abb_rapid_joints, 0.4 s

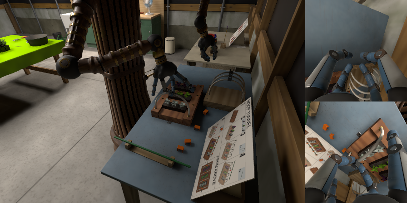R joints 67 50 -112 131 32 -88 -45, 524 -127 998, 32 12 -94, -36 93 0, 15, tips 0 -17 178, 124 0 174, 0 17 178, -116 0 177. L joints 84 94 -138 138 25 -63 -28, 430 464 999, 35 22 -91, 21 93 30, 39, tips 0 30 179, 29 0 179, 0 -29 179, -29 0 179. Torso joints 530. Base. Camera 1027 -750 1510, -59 55 -58, 70 71 -4
T_ROB_R: MoveAbsJ [66.7,49.6,-111.7,130.9,32.1,-88.0,-45.3], vmax, fine, tool0;
T_ROB_R: g_MoveTo 15.2;
T_ROB_R: Set_thumb [0.0,-17.5,177.7];
T_ROB_R: Set_index [124.0,0.4,174.1];
T_ROB_R: Set_middle [0.2,17.4,177.7];
T_ROB_R: Set_ring [-116.5,0.0,176.7];
T_ROB_L: MoveAbsJ [84.1,93.6,-138.4,138.0,24.8,-62.7,-27.6], vmax, fine, tool0;
T_ROB_L: g_MoveTo 39.0;
T_ROB_L: Set_thumb [0.0,29.5,178.8];
T_ROB_L: Set_index [29.0,0.2,179.0];
T_ROB_L: Set_middle [0.1,-29.1,178.6];
T_ROB_L: Set_ring [-28.9,-0.2,178.7];
Set_torso [529.7];
Set_base [0.0,0.0,0.0];

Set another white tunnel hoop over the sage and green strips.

T_ROB_R: MoveAbsJ [66.4,49.8,-111.0,131.4,32.7,-88.7,-45.1], vmax, fine, tool0;
T_ROB_R: g_MoveTo 21.9;
T_ROB_R: Set_thumb [0.0,-21.1,178.9];
T_ROB_R: Set_index [137.1,0.3,165.4];
T_ROB_R: Set_middle [0.2,21.2,178.8];
T_ROB_R: Set_ring [-137.6,0.0,163.9];
T_ROB_L: g_MoveTo 38.5;
T_ROB_L: Set_thumb [0.0,29.6,179.4];
T_ROB_L: Set_index [28.7,0.2,179.0];
T_ROB_L: Set_middle [0.1,-29.0,178.6];
T_ROB_L: Set_ring [-29.2,-0.2,178.9];
Set_base [0.0,0.1,0.0];
